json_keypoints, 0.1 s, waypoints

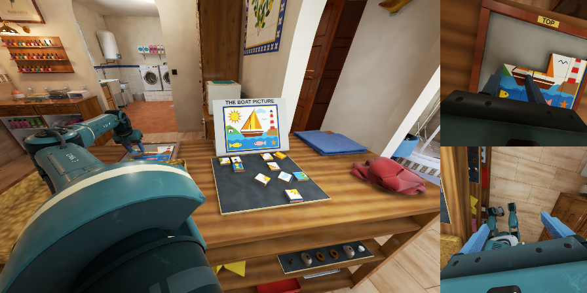R 357 -214 398, 0 0 -100, 0 -100 0, 110. L 70 854 50, 16 29 -94, 89 -46 1, 49. Base. Head 57 30. Camera 79 76 442, 47 73 -50, 84 -55 0
{"right": {"points": [357.1, -214.4, 518.2, 357.2, -149.4, 398.2, 357.2, -279.4, 398.2]}, "left": {"points": [50.5, 819.4, 163.0, 100.1, 838.5, 50.0, 38.9, 870.5, 49.6]}, "base": [0.0, 0.0, 0.000], "head": [0.994, 0.523]}

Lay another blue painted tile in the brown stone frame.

{"right": {"points": [357.1, -214.5, 518.2, 357.1, -149.4, 398.2, 357.1, -279.4, 398.2]}, "left": {"points": [52.5, 818.7, 150.9, 99.7, 839.0, 38.0, 43.7, 868.4, 37.6]}, "base": [-0.5, 0.3, 0.000], "head": [0.991, 0.523]}
